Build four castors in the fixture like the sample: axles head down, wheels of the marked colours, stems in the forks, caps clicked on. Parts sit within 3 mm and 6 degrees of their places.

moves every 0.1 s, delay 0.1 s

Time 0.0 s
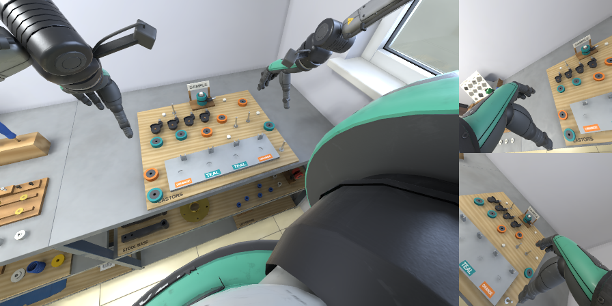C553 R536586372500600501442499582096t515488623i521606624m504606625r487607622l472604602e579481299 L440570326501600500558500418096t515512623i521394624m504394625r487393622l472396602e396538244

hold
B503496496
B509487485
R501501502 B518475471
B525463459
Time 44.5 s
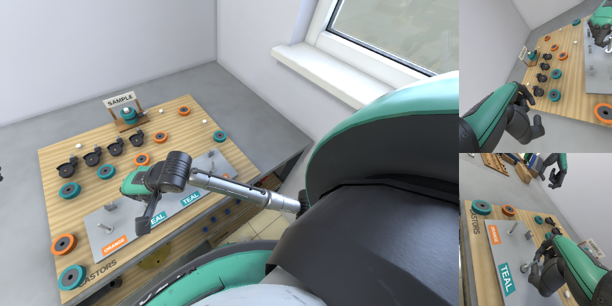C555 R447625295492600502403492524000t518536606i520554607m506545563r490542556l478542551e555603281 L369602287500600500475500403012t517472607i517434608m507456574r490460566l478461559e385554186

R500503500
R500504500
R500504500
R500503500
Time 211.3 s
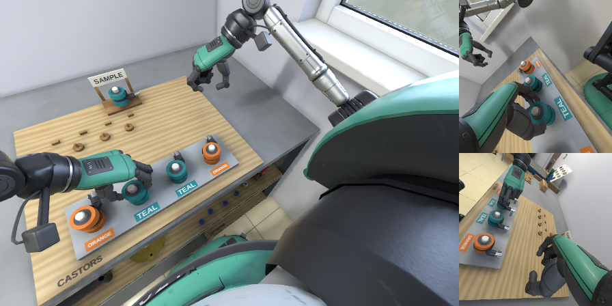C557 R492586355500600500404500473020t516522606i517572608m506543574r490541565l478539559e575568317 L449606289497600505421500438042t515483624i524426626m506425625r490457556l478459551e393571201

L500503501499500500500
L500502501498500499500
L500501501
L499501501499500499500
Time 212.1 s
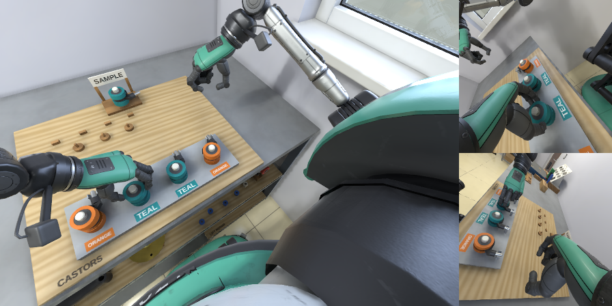C557 R492586355500600500404500473020t516522606i517572608m506543574r490541565l478539559e575568317 L449608290499600502421500438042t515483624i524426626m506425625r490457556l478459551e393572202

hold
Lt501483497i498509498m500508498
Lt500494499i499503499m500503499
Lt500501500i500499500m500499500
Lt500501500i501499500m500499500
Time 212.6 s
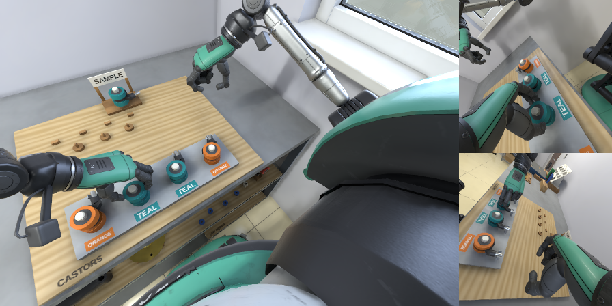C557 R492586355500600500404500473020t516522606i517572608m506543574r490541565l478539559e575568317 L448608290499600502421500438044t515483624i524425625m506425625r490457556l478459551e393572202

Lt500502500i500498500m500498500
Lt500502500i500498500m500498500
Lt500505500i500494500m500494500r500501501l500501501
Lt500507500i500491500m500492500r500501502l500501504
Li500493500r500502506l500501503
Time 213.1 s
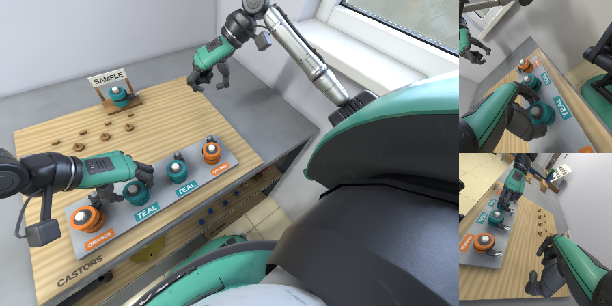C557 R492586355500600500404500473020t516522606i517572608m506543574r490541565l478539559e575568317 L448608290499600502421500438053t515488624i524420626m506420625r490458556l478459552e393572202

Lt500503500r500501504l501501506
Lr500503504
Lr500502503l501501504
Lr500501503l500500502
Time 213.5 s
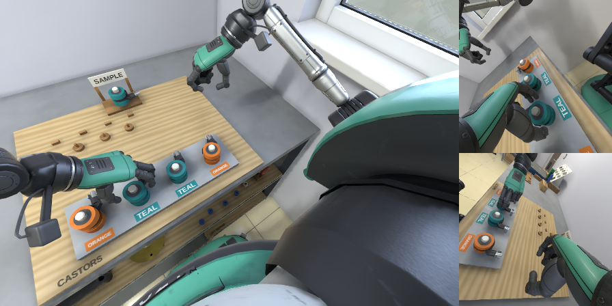C557 R492586355500600500404500473020t516522606i517572608m506543574r490541565l478539559e575568317 L448608290499600502421500438062t515492624i524415625m506415625r490459561l479460557e393572202

L500496499r500500502
L500489499r500500502l500500501
L497476499r500500502
L491464499r500499501
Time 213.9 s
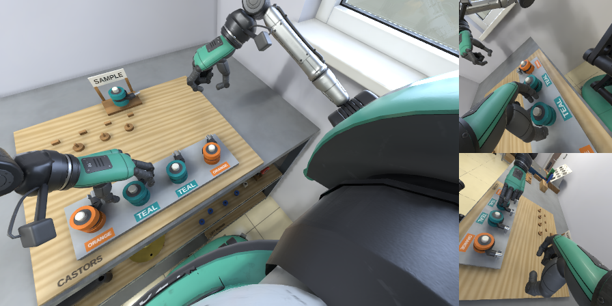C557 R492586355500600500404500473020t516522606i517572608m506543574r490541565l478539559e575568317 L449606290499600502421500438062t515492624i524415625m506415625r490461564l478461559e393571202

L481459497r500499501
L471461495
L465471494499500500500
L465482495
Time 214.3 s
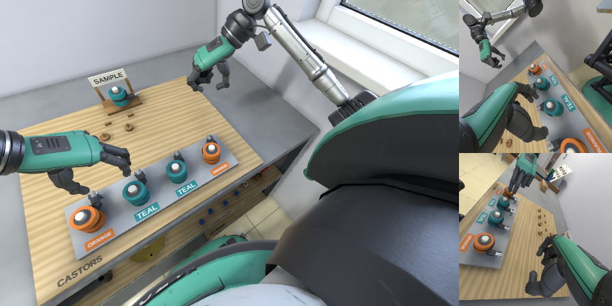C557 R492586355500600500404500473020t516522606i517572608m506543574r490541565l478539559e575568317 L439589288499600503421501438062t515492624i524415625m506415625r490460566l479461560e389565201

L474492496
L484498498
L493500499
hold
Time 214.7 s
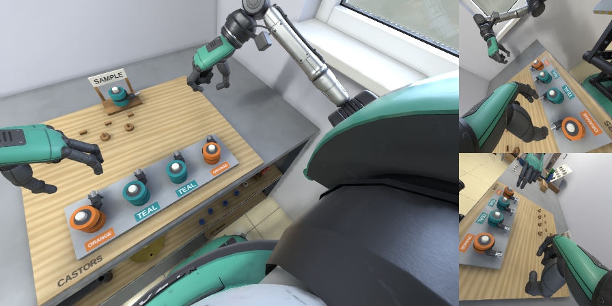C557 R492586355500600500404500473020t516522606i517572608m506543574r490541565l478539559e575568317 L429585287499600502421500438062t515492624i524415625m506415625r490460566l479461560e387561197

hold
hold
hold
hold
